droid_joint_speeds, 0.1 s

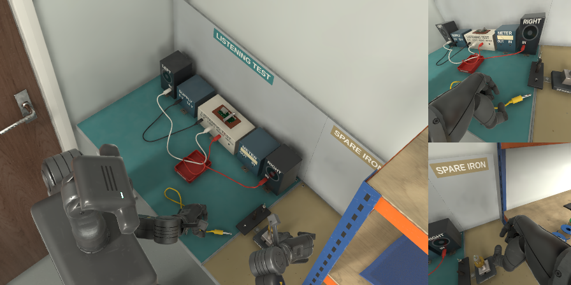R joints 46 46 -61 120 19 -69 113, 496 -118 1004, 32 56 -77, 87 -50 0, 11, tips 17 29 106, 18 65 108, 6 44 75, -10 40 66, -22 39 59. L joints -7 14 -43 120 -34 -84 103, 342 94 834, 37 -29 -88, -63 -77 0, 11, tips 18 -29 107, 17 -65 108, 6 -44 74, -10 -40 66, -21 -39 60. Torso joints 377. Base. Camera -63 -465 2311, 34 46 -82, 85 -53 5

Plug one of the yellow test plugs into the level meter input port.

[0.01, 0.00, 0.00, 0.01, 0.01, -0.02, 0.00, 0.89, 0.000, 0.000, 0.000, 0.000, 0.000, 0.000, 0.000, 0.000, 0.000, 0.000, 0.000, 0.000, 0.000, 0.000, 0.000, 0.32, -0.08, -0.18, -0.36, 0.06, -0.10, 0.13, 0.88, 0.000, 0.000, 0.000, 0.000, 0.000, 0.000, 0.000, 0.000, 0.000, 0.000, 0.000, 0.000, 0.000, 0.000, 0.000, -0.006, 0.000, 0.000, 0.00]
